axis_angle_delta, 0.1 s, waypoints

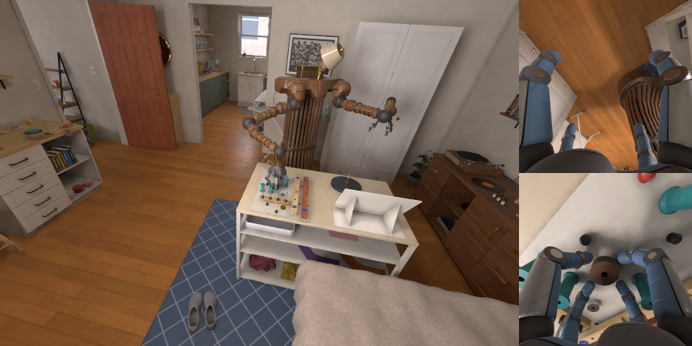R 486 -571 835, 0 1 -100, 47 88 0, 69, tips 0 -45 179, 44 0 179, 0 44 179, -44 0 179. L 249 665 1080, 0 0 -100, 95 -31 0, 195, tips 0 110 179, 110 0 179, 0 -110 179, -110 0 179. Base. Camera 1699 -1247 1790, -78 34 -53, 37 93 6

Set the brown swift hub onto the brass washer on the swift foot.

right position: 0.0 -0.1 -0.5; rotation: -0.96 -0.28 -0.05 0.2; gripper: 7.0; thumb: 0.0 0.0 0.1; index: 0.0 0.0 0.0; middle: 0.0 0.0 0.0; ring: 0.0 0.0 0.0
left position: 0.0 0.0 0.0
base: 0.0 0.0 0.0
